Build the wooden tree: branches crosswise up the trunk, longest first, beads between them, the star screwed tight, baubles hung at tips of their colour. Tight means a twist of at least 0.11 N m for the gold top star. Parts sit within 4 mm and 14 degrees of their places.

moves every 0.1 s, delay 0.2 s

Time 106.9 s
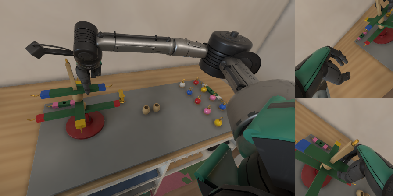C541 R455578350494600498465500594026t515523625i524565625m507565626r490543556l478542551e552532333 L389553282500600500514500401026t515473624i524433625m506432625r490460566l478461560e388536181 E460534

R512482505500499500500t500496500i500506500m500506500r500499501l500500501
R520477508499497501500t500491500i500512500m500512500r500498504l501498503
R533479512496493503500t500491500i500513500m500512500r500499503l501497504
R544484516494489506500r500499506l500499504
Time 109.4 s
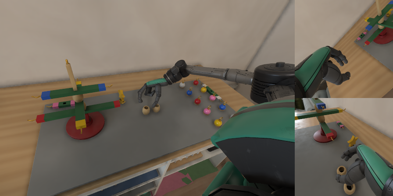C541 R513610370477582447408501540051t515514625i524579625m507579625r490540566l478539560e586543321 L389553283500600500514500401026t515473624i524433625m506432625r490460566l478461560e387536181 E460534

R500522500t500505500i500495500m500495500
R500515500t500505500i500495500m500495500
R500507499t500505500i500495500m500495500
R500502499t500505500i500494500m500495500
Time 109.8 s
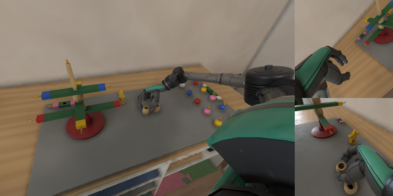C541 R513619370478582447408501540039t515519625i524574626m506573625r490540566l478539560e583546322 L389553283500600500514500401026t515473624i524433625m506432625r490460566l478461560e387536180 E460534

Rt500505500i500494500m500495500
Rt500503499i500499499m500499499
Rt501508498i499498499m500498499r500500498l501501498
Rt501510498i499497499r500500497
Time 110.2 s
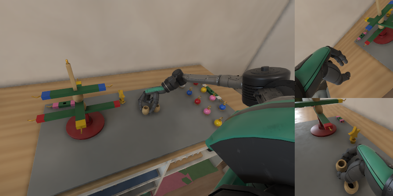C541 R512621370478582447408501540031t515522625i524568626m506568626r490540566l478539560e582546323 L389553283500600500514500401026t515473624i524433625m506432625r490460566l478461560e387536181 E460534

Ri500495499m500496499r500500497l501501497
Ri500495499r500500497
Rr500500497l500500498
Rr500500497l500500498
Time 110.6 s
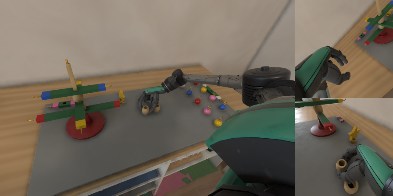C541 R512621370478582448408501540030t515524624i524569625m506569625r490540563l479540557e582546323 L389553283500600500514500401026t515473624i524433625m506432625r490460566l478461560e387536181 E460534

hold
Rr500501497l500501498
R500499500
R500493500l500501498
R500485500
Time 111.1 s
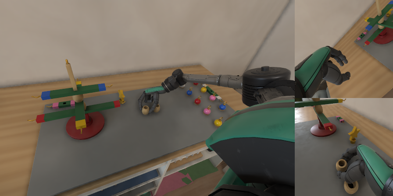C541 R512621370478582448408501540030t515524625i524569625m506568625r490541559l478540554e582546323 L389553283500600500514500401026t515473624i524433625m506432625r490460566l478461560e387536181 E460534

R497474499r500501499
R493464497499500500500
R485456495
R477453492
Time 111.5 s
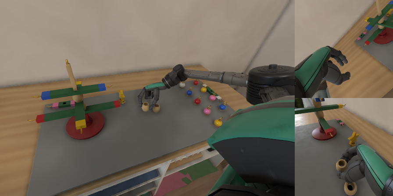C541 R511613370477582448409501540030t515524625i524569625m506568625r490541557l478541552e584544322 L389553283500600500514500401026t515473624i524433625m506432625r490460566l478461560e387536180 E460534

R471451490
R468451488e498488503
R466451488
R466451488
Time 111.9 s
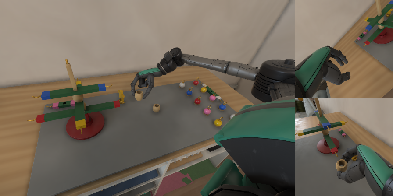C541 R501593366477582447409501541030t515524625i524569625m506568625r490542557l478541552e587540321 L389553283500600500514500401026t515473624i524433625m506432625r490460566l478461560e387536181 E460534

R466452488
R466452488
R464454487
R461457486
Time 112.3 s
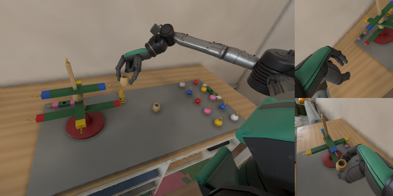C541 R486572361477581447409501541030t515524625i524569625m506568625r490542557l478541552e583535323 L389553282500600500514500401026t515473624i524433625m506432625r490460566l478461560e387536181 E460534

R458460485501500500500
R455463484
R454464484e465482511
R455465484
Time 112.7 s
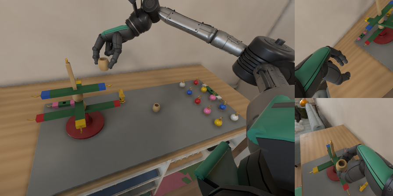C541 R469554355477582447409501540030t515524625i524569625m506568625r490542557l478541552e574531328 L389553282500600500514500401026t515473624i524433625m506432625r490460566l478461560e387536181 E460534

R460471485500500501500
R466481488
R478490493
R490498496
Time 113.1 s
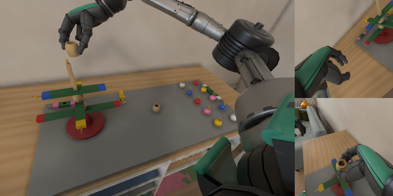C541 R450541349478582447408501540030t515524625i524569625m506568625r490542557l478541552e559525332 L389553283500600500514500401026t515473624i524433625m506432625r490460566l478461560e388536181 E460534

R498501499
R500500500
hold
hold
